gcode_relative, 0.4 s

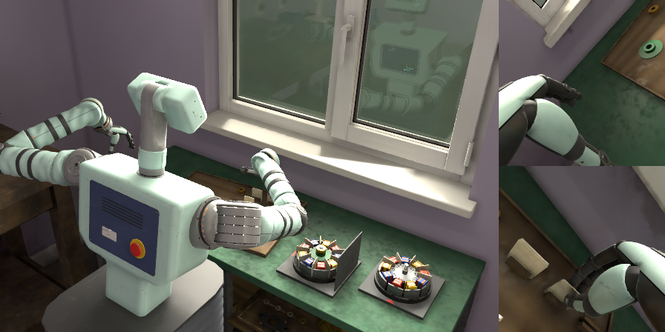R 641 16 818, 0 0 -100, 99 13 0, 7, tips 13 30 104, 20 49 105, 5 49 105. L 357 458 969, 0 0 -100, -100 0 0, 81, tips 13 10 103, 18 -89 104, 3 -90 105. Base. Camera -662 -787 1782, 72 50 -49, 58 -82 1

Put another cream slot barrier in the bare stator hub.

T1 G91 G1 X0.0 Y0.0 Z0.0 A0.0 B0.0 C0.0 S0.1
T1 M100 (thumb) 0.0 2.6 0.1
T1 M100 (index) 0.0 -4.6 0.1
T1 M100 (middle) 0.1 -4.0 0.1
